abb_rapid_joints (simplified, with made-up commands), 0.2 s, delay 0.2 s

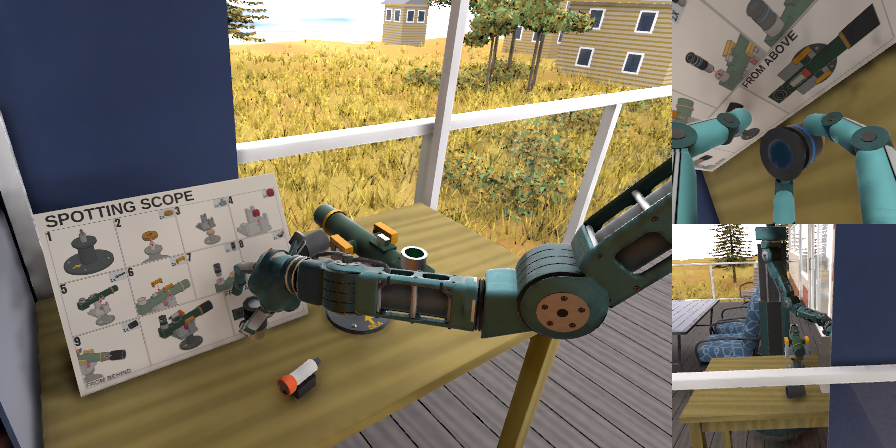R joints -40 26 58 -70 -20 -107, 603 349 94, 58 21 -79, -74 -28 -61, 51, tips 0 -42 152, 26 15 153, -26 15 153. Torso joints 750. Base. Camera 9 572 589, 74 -49 -46, -53 -84 4
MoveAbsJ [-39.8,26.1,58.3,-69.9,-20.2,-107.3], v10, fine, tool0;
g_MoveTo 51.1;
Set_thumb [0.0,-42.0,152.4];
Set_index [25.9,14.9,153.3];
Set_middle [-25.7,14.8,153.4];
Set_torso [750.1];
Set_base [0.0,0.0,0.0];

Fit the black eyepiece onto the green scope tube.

MoveAbsJ [-41.1,19.5,80.0,-54.1,-35.0,-125.3], v500, fine, tool0;
g_MoveTo 36.6;
Set_thumb [0.0,-42.1,152.4];
Set_index [17.0,10.0,150.4];
Set_middle [-17.0,10.0,150.5];
Set_base [-0.1,0.0,0.0];
